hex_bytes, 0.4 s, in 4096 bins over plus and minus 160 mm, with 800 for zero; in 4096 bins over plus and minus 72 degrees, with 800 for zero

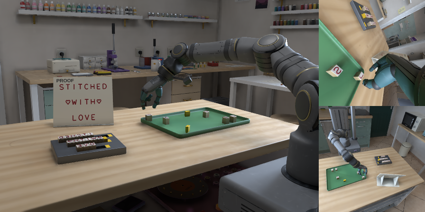R -33 248 1076, -13 95 27, -89 1 -45, 16, tips 12 19 104, 13 60 105, 5 36 62. Base. Camera 307, 0 22 97, 100 -1 0

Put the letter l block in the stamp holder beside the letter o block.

7EF7E08097FD7F77ECCD5800800800800800800800800800800800800
